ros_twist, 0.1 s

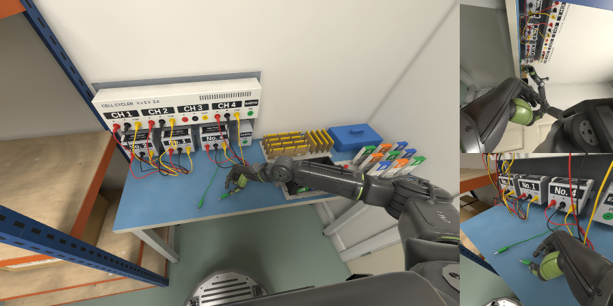R 423 -59 35, -28 58 -77, 93 36 -7, 4, tips 15 33 123, 16 61 124, 6 43 74, -10 40 66, -22 40 59. L 70 212 48, -6 -75 66, -96 22 15, 10, tips 15 -34 125, 21 -59 126, 4 -59 126, -13 -60 122, -28 -62 109. Base. Head -9 49. Camera 97 -12 611, 65 -10 -75, -15 -99 0

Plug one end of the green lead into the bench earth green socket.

right_twist: {linear: {x: 0.000, y: 0.000, z: 0.000}, angular: {x: 0.00, y: 0.00, z: 0.00}}
right_gripper: {position: 0.006}
right_thumb: {thumb_x: 0.000, thumb_y: 0.000, thumb_z: 0.000}
right_index: {index_x: 0.000, index_y: 0.000, index_z: 0.000}
right_middle: {middle_x: 0.000, middle_y: 0.000, middle_z: 0.000}
right_ring: {ring_x: 0.000, ring_y: 0.000, ring_z: 0.000}
right_little: {little_x: 0.000, little_y: 0.000, little_z: 0.000}
left_twist: {linear: {x: 0.000, y: 0.000, z: 0.000}, angular: {x: 0.00, y: 0.00, z: 0.00}}
left_gripper: {position: 0.010}
left_thumb: {thumb_x: 0.000, thumb_y: 0.000, thumb_z: 0.000}
left_index: {index_x: 0.000, index_y: 0.000, index_z: 0.000}
left_middle: {middle_x: 0.000, middle_y: 0.000, middle_z: 0.000}
left_ring: {ring_x: 0.000, ring_y: 0.000, ring_z: 0.000}
left_little: {little_x: 0.000, little_y: 0.000, little_z: 0.000}
cmd_vel: {linear: {x: 0.000, y: 0.000}, angular: {z: 0.00}}
head: {pan: 0.00, tilt: 0.00}
